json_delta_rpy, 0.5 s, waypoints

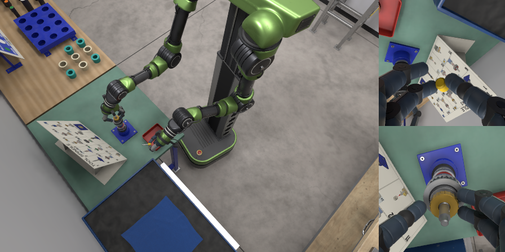R 620 -88 1051, 1 -1 -100, -100 -6 -1, 35, tips 0 -26 145, 12 25 146, -12 25 147. L 525 182 1131, 51 -27 -82, 75 61 26, 12, tips 0 12 146, 12 -24 147, -12 -11 147. Base. Camera 592 595 2257, -23 -33 -92, -86 51 3

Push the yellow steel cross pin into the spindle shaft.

{"right": {"position": {"x": -0.1, "y": 0.1, "z": 0.0}, "rotation": {"roll": 0.1, "pitch": -0.1, "yaw": 0.6}, "grip": 0.20, "thumb": {"thumb_x": 0.0, "thumb_y": 5.0, "thumb_z": 0.0}, "index": {"index_x": 0.0, "index_y": -4.0, "index_z": 0.0}, "middle": {"middle_x": 0.0, "middle_y": -5.0, "middle_z": 0.0}}, "left": {"position": {"x": 0.0, "y": 0.1, "z": 0.0}, "grip": 0.00, "thumb": {"thumb_x": 0.0, "thumb_y": -7.6, "thumb_z": -2.9}, "index": {"index_x": 0.0, "index_y": -0.7, "index_z": 0.5}, "middle": {"middle_x": 0.0, "middle_y": 11.7, "middle_z": -4.4}}, "base": {"forward": -0.1, "left": -0.1, "turn_left": 0.0}}
